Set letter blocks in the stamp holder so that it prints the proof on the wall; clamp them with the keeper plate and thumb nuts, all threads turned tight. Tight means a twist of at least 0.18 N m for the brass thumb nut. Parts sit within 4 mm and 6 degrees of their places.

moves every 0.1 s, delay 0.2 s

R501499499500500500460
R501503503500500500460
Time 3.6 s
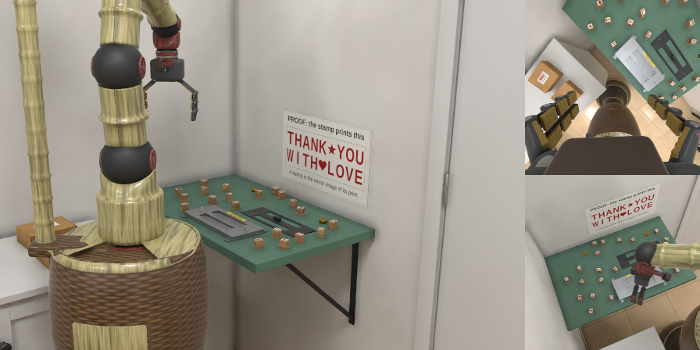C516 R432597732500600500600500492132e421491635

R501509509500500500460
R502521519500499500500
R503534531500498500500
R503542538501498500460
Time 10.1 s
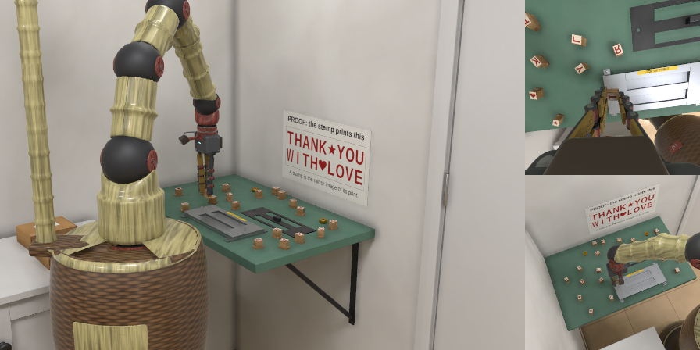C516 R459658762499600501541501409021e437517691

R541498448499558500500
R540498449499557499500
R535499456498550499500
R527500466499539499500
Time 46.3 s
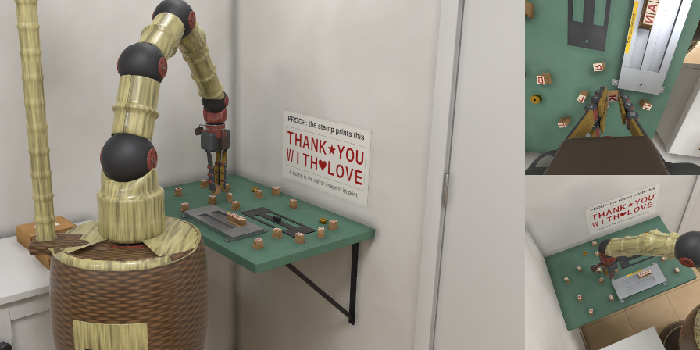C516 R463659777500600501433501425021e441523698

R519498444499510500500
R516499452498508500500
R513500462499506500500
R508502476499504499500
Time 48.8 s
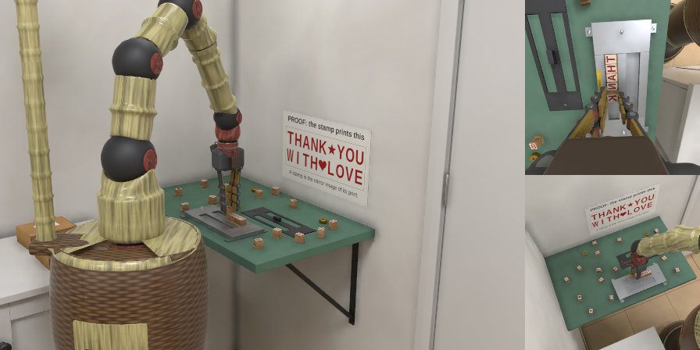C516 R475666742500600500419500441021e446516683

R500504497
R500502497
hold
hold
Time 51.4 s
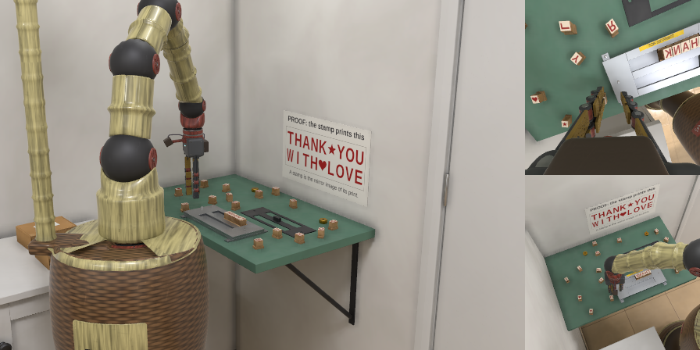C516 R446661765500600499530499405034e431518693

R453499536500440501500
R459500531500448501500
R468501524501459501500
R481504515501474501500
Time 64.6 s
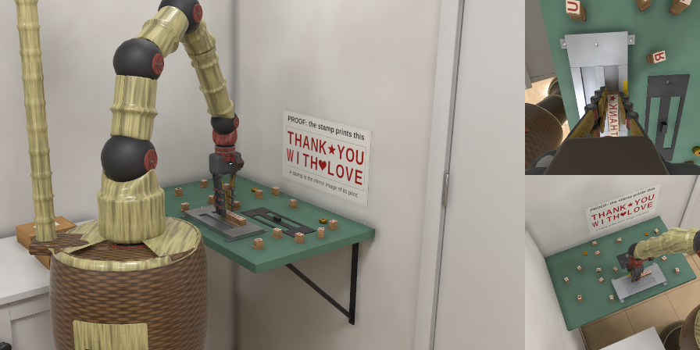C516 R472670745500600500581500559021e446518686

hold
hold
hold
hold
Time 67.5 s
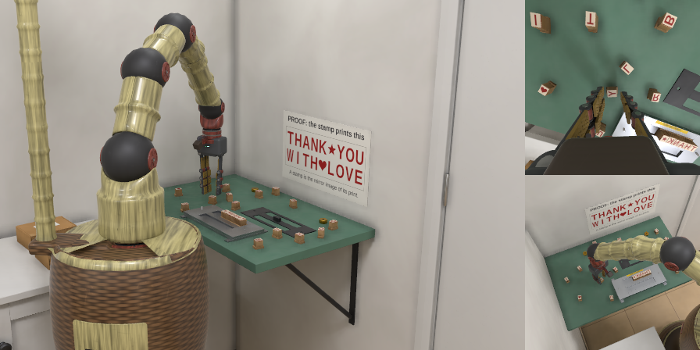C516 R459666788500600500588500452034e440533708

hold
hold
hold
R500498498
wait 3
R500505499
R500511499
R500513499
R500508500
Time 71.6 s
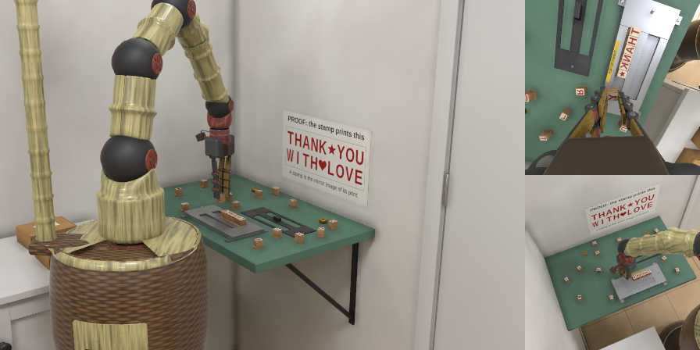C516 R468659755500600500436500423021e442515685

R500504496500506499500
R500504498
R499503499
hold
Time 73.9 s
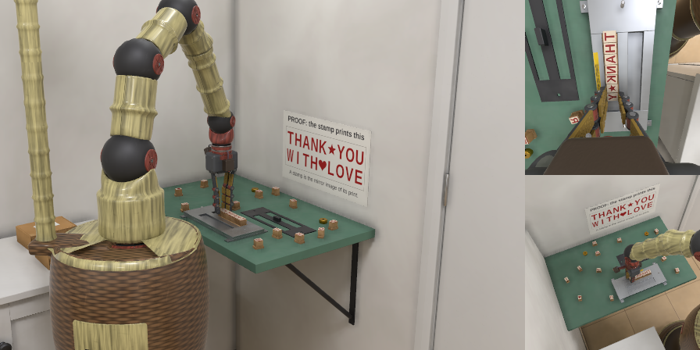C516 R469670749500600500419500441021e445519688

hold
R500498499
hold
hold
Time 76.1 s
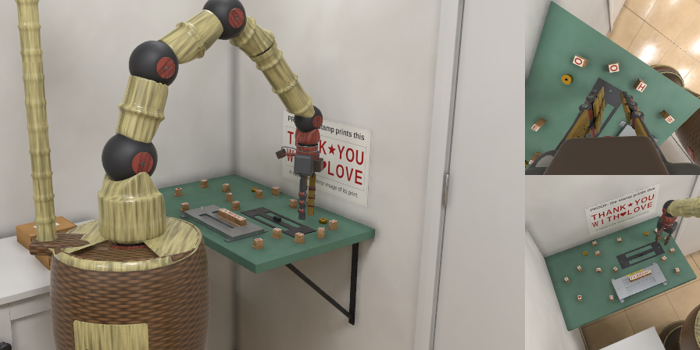C516 R535661716499600501468501405034e474520670

R514507492500496499500
R505508496
R501507498500499499500
R499504499
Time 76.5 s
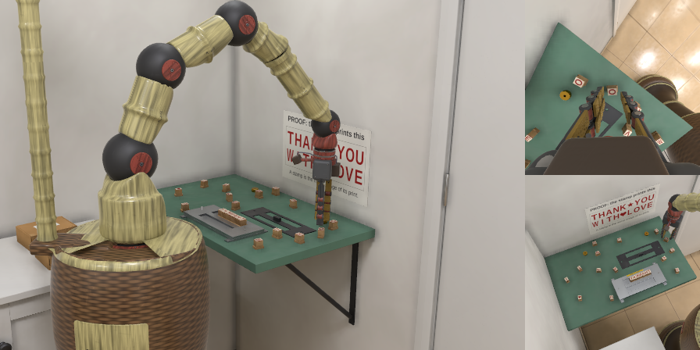C516 R545664711499600500476500403034e481524668

R499502500
hold
hold
hold
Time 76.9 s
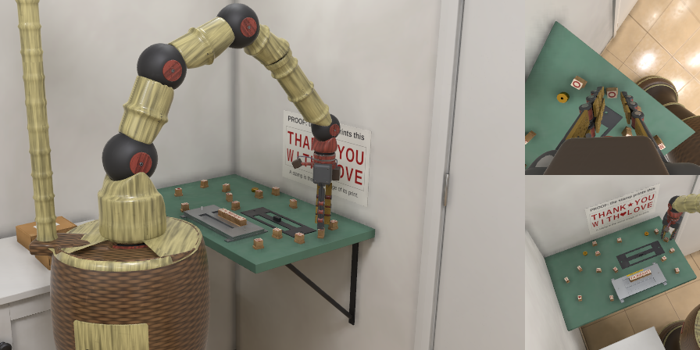C516 R545666711500600500477500403034e482525669

hold
hold
R498498499
hold
R498498499
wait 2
R498504500
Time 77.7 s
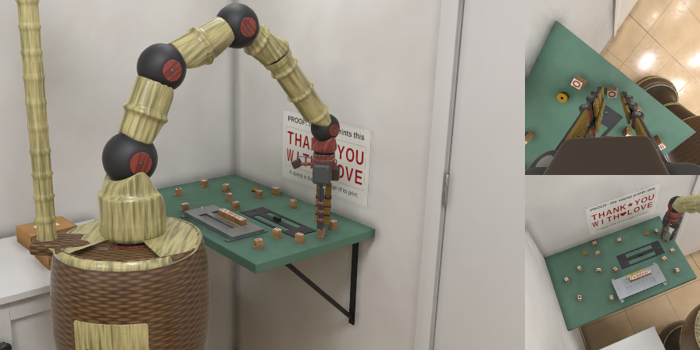C516 R544667711500600500477500403034e482525669

R498510500500501500500
R498512499
R499509499
hold
R498500499
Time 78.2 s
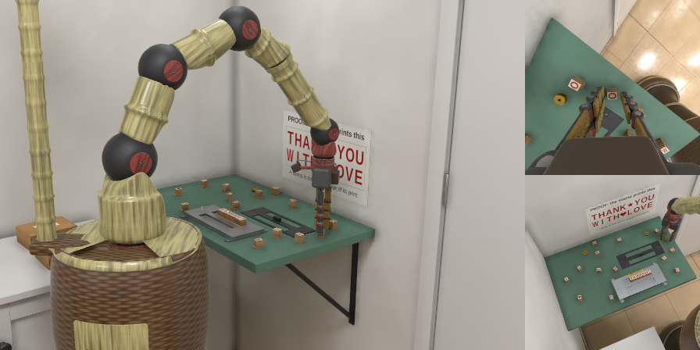C516 R544670712500600500476500403034e483527670

hold
hold
R500498499500500500476
hold
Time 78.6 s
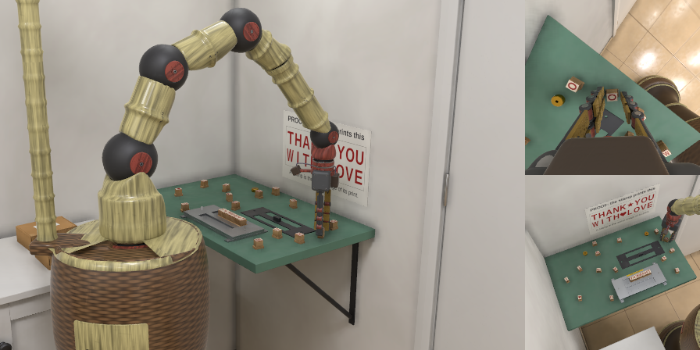C516 R544672711500600500476500403034e484528670

hold
hold
hold
hold
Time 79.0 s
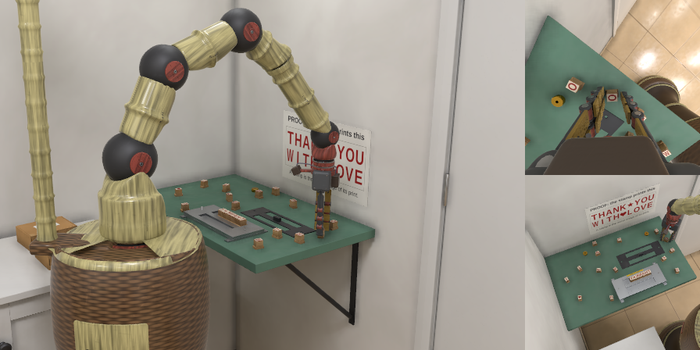C516 R544672711500600500476500403034e484528670

hold
hold
hold
hold
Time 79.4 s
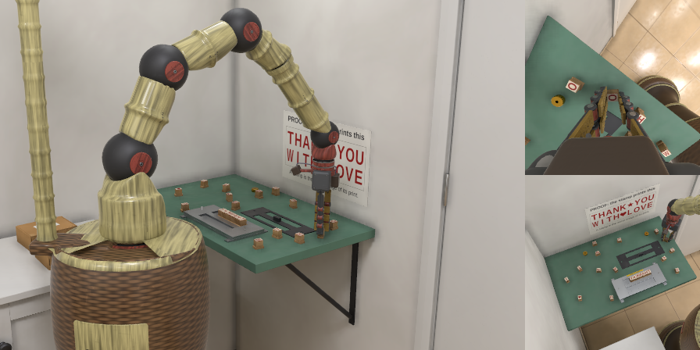C516 R544672711500600500476500403022e484528670

hold
hold
R499484500
R497471500
R491465504500502499500
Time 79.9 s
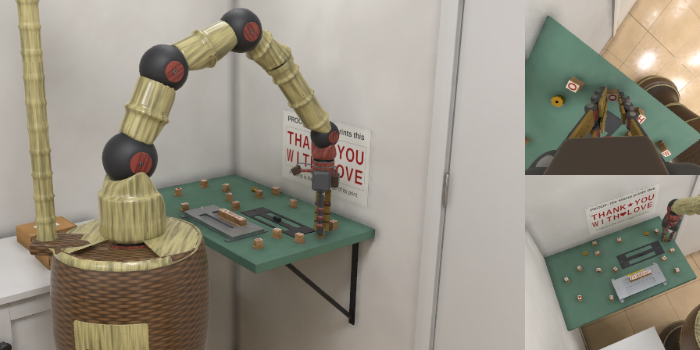C516 R544672711500600500476500403021e484528670

R480473508500505500500
R466482517500508500500
R454490524500512501500
R446495527500513501500
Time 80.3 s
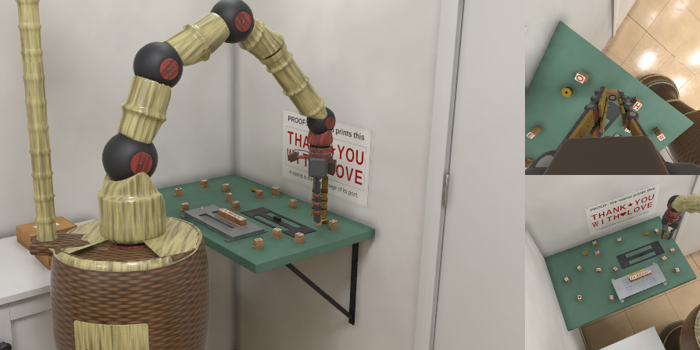C516 R542662713501600500474500403021e477521668

R445497527500514500500
R446498526500514500500
R446499526501514501500
R447499527501513501500
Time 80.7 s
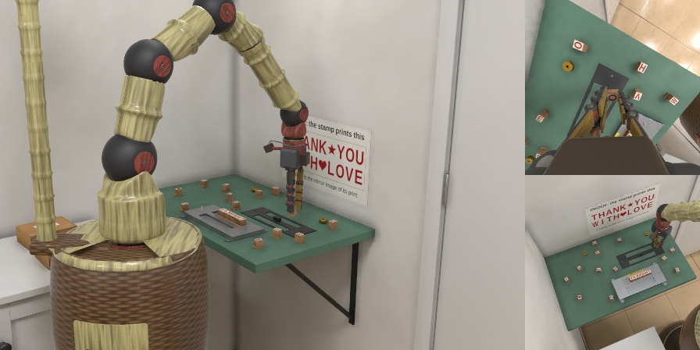C516 R523658723501600500459500409021e466517672

R447498527501513501500
R446498527500514501500
R445499527500514501500
R445498528501514501500
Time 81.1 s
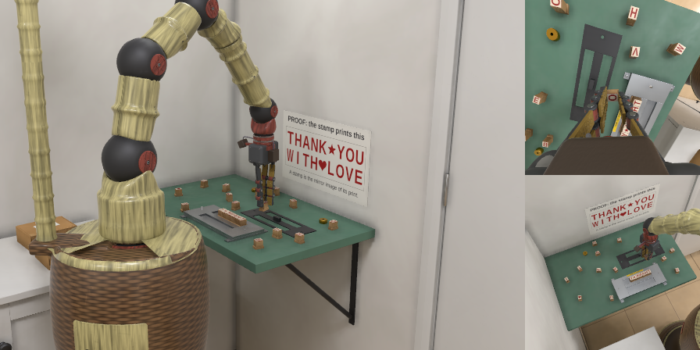C516 R499659736501600500440500420021e456515677

R448498527501513501500
R455499522501511501500
R464500517501509501500
R477502511501506501500
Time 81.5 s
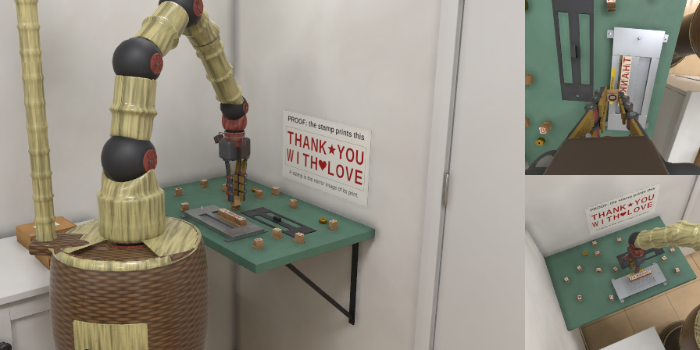C516 R477658748501600500425500433021e446514682

R487504506500503501500
R495505502
R499504500500501500500
R500502499
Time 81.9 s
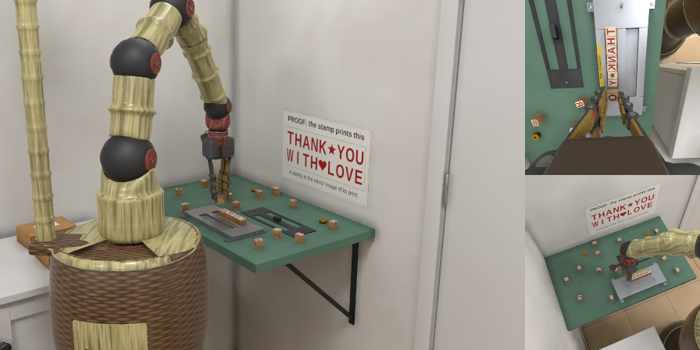C516 R466660753500600500420500441021e441515685

R500500499501500500500
R500499499
hold
hold
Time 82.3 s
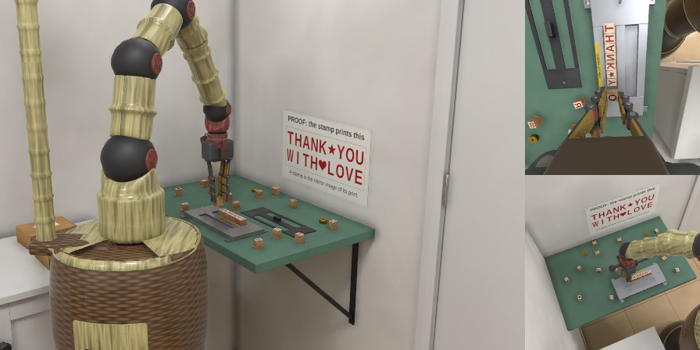C516 R466661754500600500419500441021e441516686

hold
hold
R501499499
hold
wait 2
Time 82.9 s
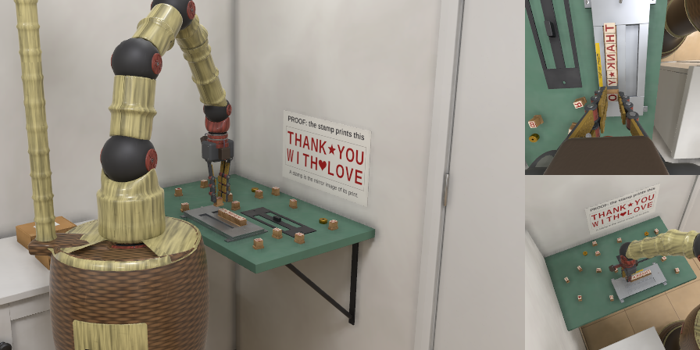C516 R466662754500600500419500441021e442516686

R500504499
R500511498
R501514497
R501512498
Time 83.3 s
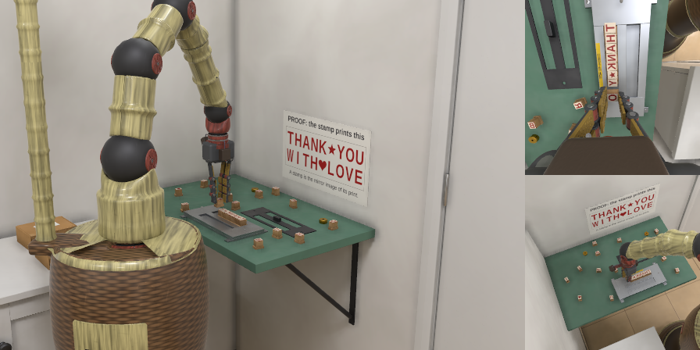C516 R466663754500600500419500441021e442517686

R501509498
R500507497
R500504498
R500502498
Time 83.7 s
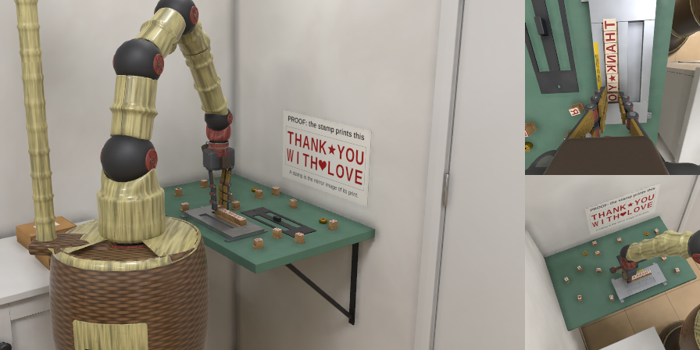C516 R467669753500600500419500441021e443520689

R500500499
hold
hold
R500499499500500500513
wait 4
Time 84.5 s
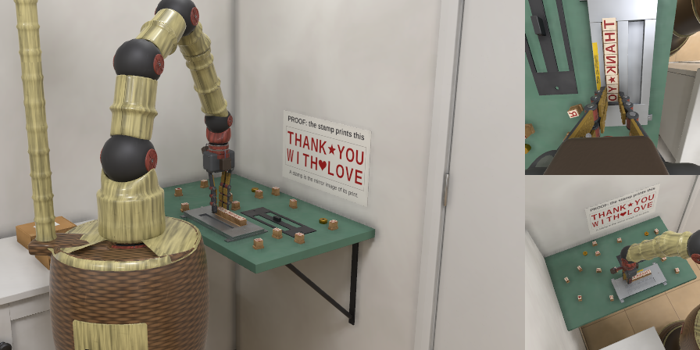C516 R467670753500600500419500441021e443520690

hold
hold
hold
hold
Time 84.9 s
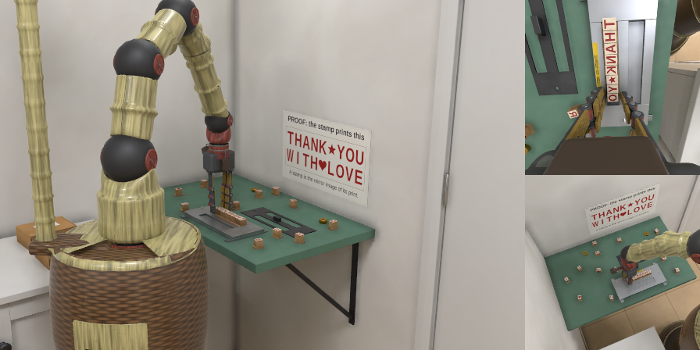C516 R467670753500600500419500441034e443520690

hold
R499489499
R498479500
R493476503500501500500
R485482506500503500500
R472489514500505500500
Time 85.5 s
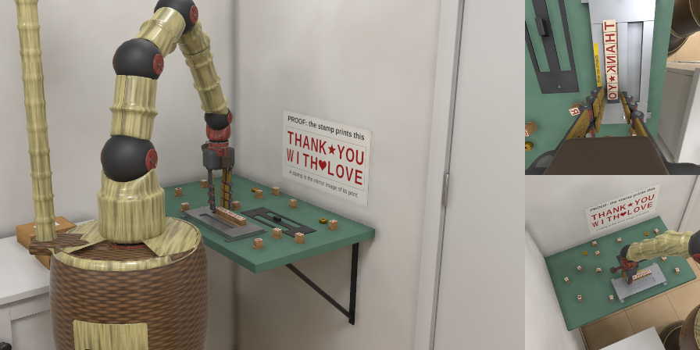C516 R467666753500600500419500441034e443518688

R461494521500507500500
R455497523499508500500
R455498522500508500500
R462500518500507500500
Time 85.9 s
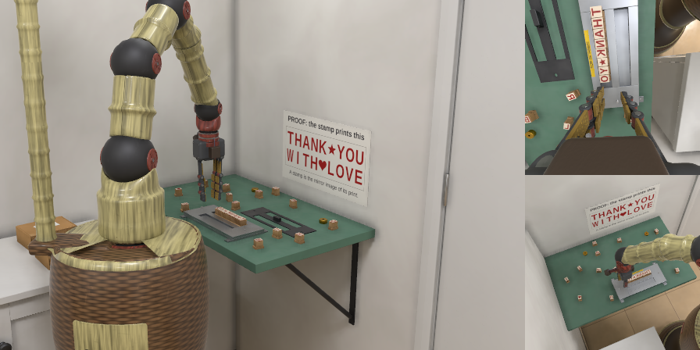C516 R457661758500600500415500447034e437517688

R471501514501505501500
R482504509501503501500
R490507505501502501500
R497509501
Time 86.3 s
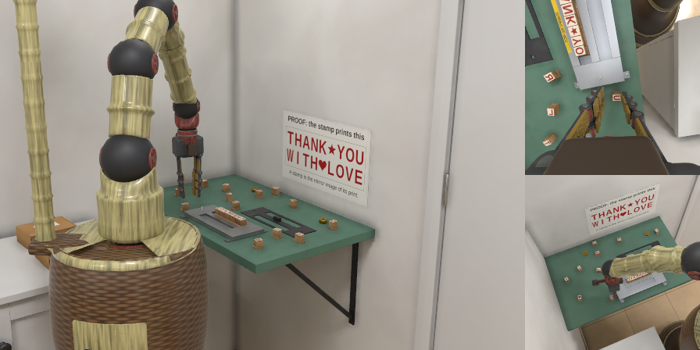C516 R441662767501600500411501455034e430519693

R500508499
R501505499
hold
hold
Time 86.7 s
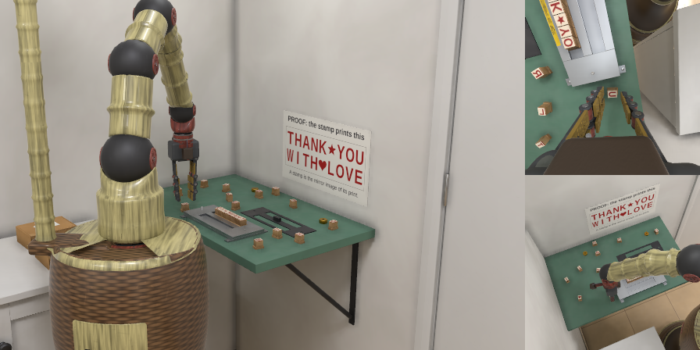C516 R438666768500600500410500457034e429521696

R500499499
hold
hold
R501498499
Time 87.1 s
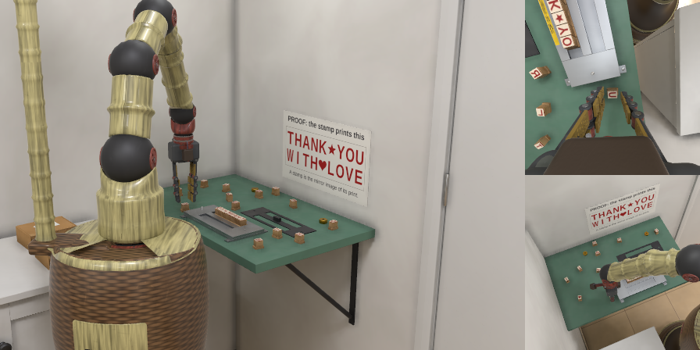C516 R438666769500600500410500457034e429522696

hold
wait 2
R501505498500499500500
R501511498
R501513498500499500500
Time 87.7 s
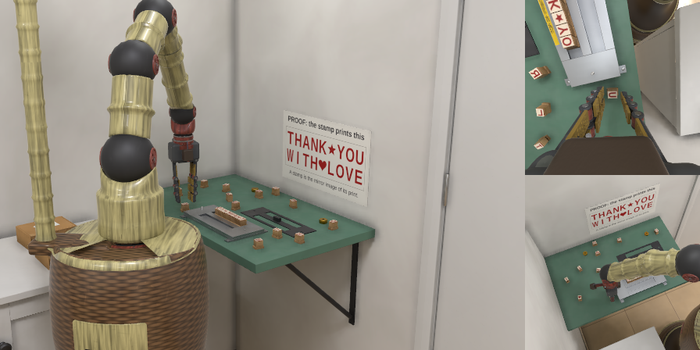C516 R438666769500600500410500457034e429522696

R501509500
hold
hold
hold
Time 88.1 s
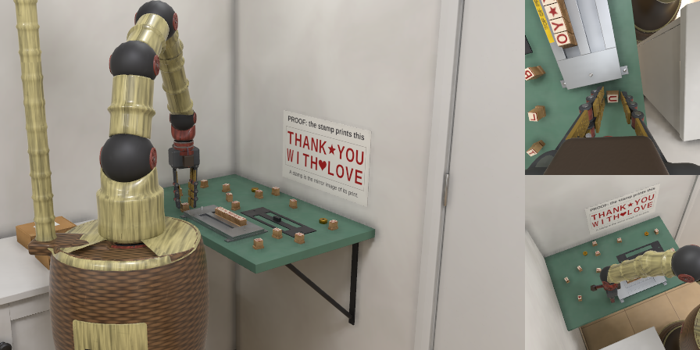C516 R438671769500600500410500455034e429524699

hold
R500499499500500500476
hold
hold
hold
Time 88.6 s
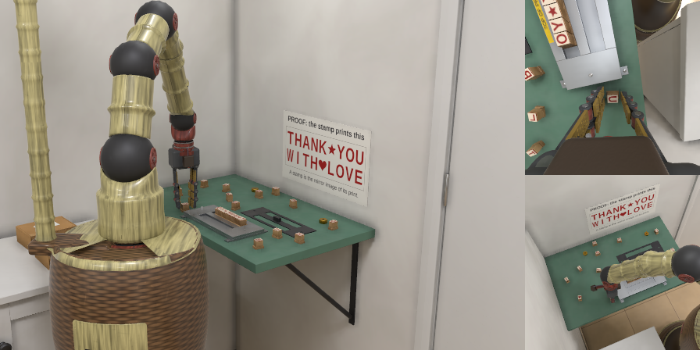C516 R438672768500600500410500455034e429525699

hold
hold
hold
hold
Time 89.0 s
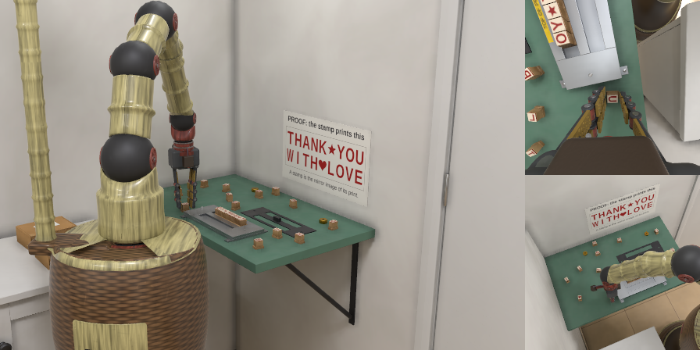C516 R438672768500600500410500455025e429525699

hold
hold
hold
hold
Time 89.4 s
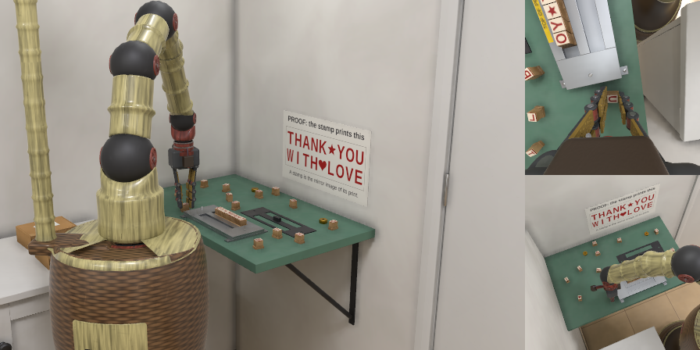C516 R438672768500600500410500455021e429525699

R501485499
R501471499500498500500
R503466498500491500500
R506473496500481500500
R510483495500465500500
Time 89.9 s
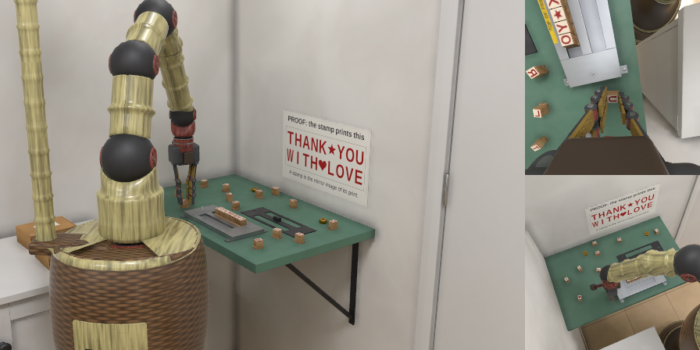C516 R438666769500600501411501455021e429522696

R514490495499452500500
R516496492499445500500
R516498492500443501500
R515498491500443500500
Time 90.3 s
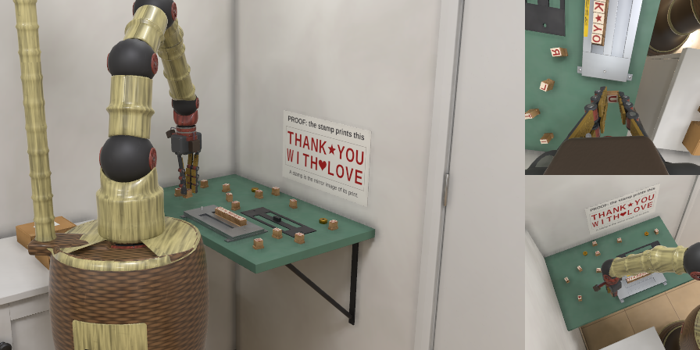C516 R442659767501600500440501420021e430517692

R515498492500443500500
R515498493500443500500
R516499493500443500500
R516499492500443500500
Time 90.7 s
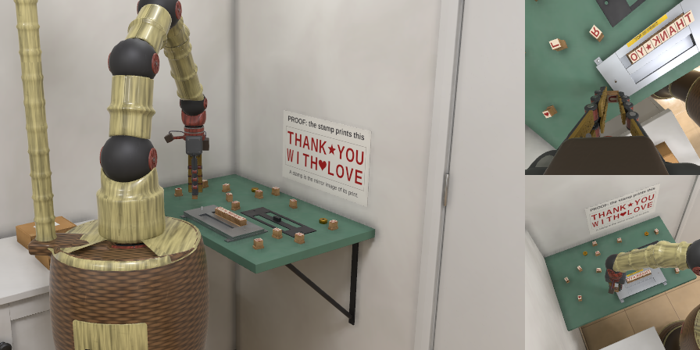C516 R447659764500600500506500400021e433517690

R515498492500443500500
R515498492500442500500
R515498492500442500500
R515499492500443500500
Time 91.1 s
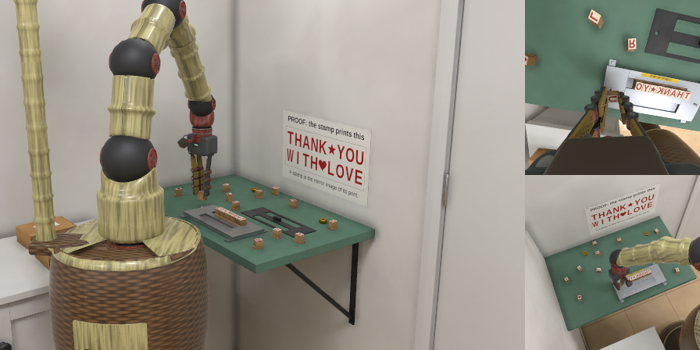C516 R454659761499600500582501443021e436516689

R515499492500445500500
R513499493500452499500
R510500494500462499500
R506502496500475500500
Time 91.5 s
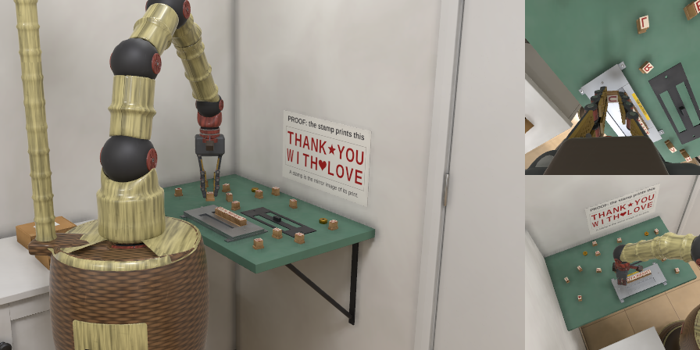C516 R459659759499600500599501511021e439516687

R503504498500485500500
R501504499
R500504499500498500500
hold
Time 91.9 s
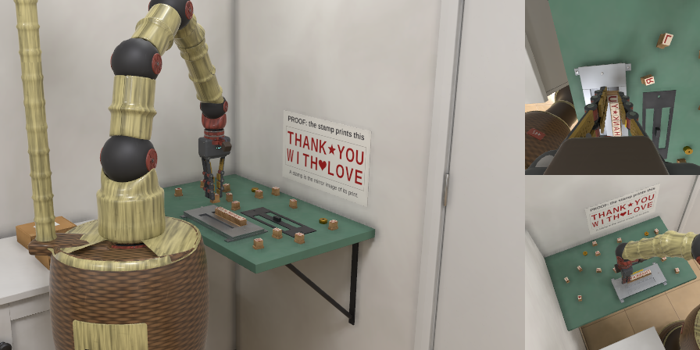C516 R463660757500600499583500556021e440517687

R500501499
R500499499501500500500
hold
hold
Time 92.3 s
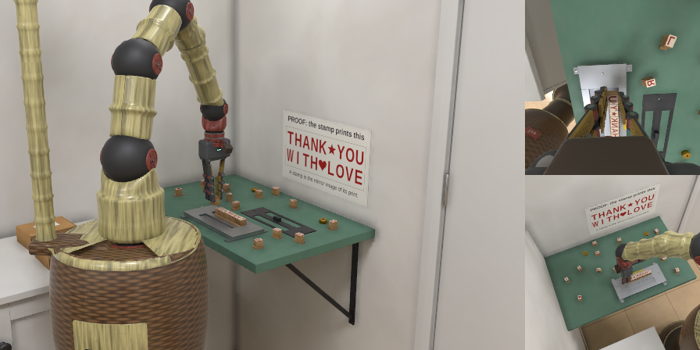C516 R463662757500600499581501559021e440517688

hold
R500505498
R500511498
R501514498
